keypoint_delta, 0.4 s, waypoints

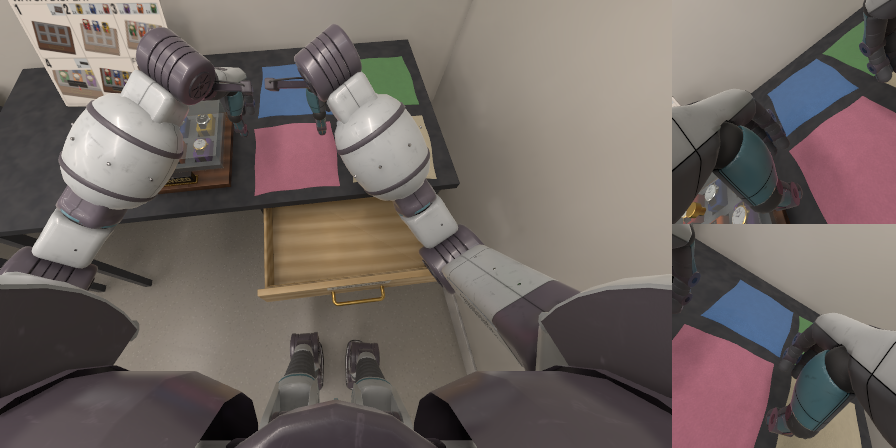R -35 511 526, 0 100 1, 0 -1 100, 55, tips 21 20 153, 30 96 155, 5 96 154. L -227 513 519, 1 100 0, 0 0 -100, 51, tips 22 -22 153, 30 -93 155, 6 -93 155. Base. Head 0 66. Camera 1522, 0 91 41, 100 0 0

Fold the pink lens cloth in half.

R507569519505501500493501500t500500500i500500500 L504570507507499494493499503t500501500i500498500m500497500 B500500500 E499500
